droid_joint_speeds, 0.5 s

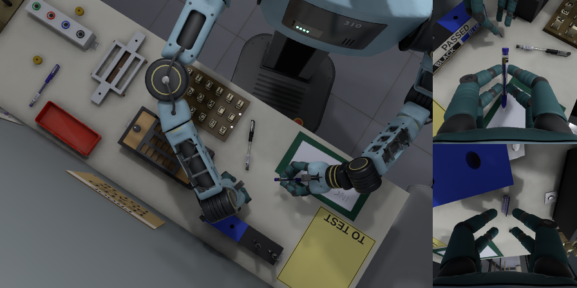R joints 77 17 -96 62 97 -80 162, 511 -72 44, -22 12 -97, -48 -88 0, 23, tips 18 -20 131, 19 20 131, -19 20 131, -19 -20 131. L joints 4 23 -19 117 51 -77 51, 435 63 67, 25 -64 -73, -93 -36 0, 3, tips 19 9 131, 19 -10 131, -19 -10 130, -19 9 130. Torso joints 711. Base. Camera 525 -109 1186, -11 -4 -99, -32 95 -1

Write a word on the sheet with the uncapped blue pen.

[0.00, 0.00, 0.00, 0.00, 0.00, 0.00, 0.00, 0.79, 0.000, 0.000, 0.000, 0.000, 0.000, 0.000, 0.000, 0.000, 0.000, 0.000, 0.000, 0.000, -0.10, 0.03, 0.02, 0.10, -0.02, 0.02, 0.03, 1.00, 0.000, 0.000, 0.000, 0.000, 0.000, 0.000, 0.000, 0.000, 0.000, 0.000, 0.000, 0.000, 0.000, 0.000, 0.000, 0.000]
